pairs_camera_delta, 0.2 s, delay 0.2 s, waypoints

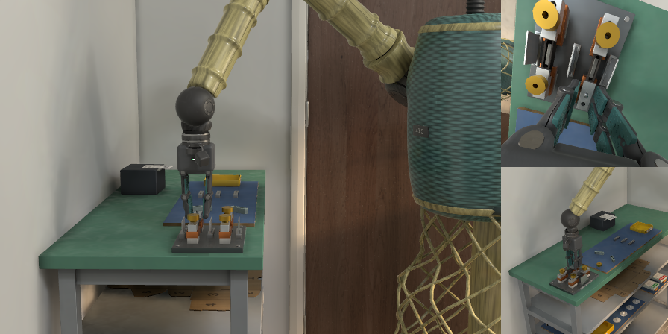R -119 94 1529, 1 99 16, -100 0 3, 26. Camera 394, 0 -99 -16

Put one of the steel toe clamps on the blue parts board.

position x=+0 y=+2 z=+1 rotation rx=-0.1 ry=-0.1 rz=+0.0 grip=-14
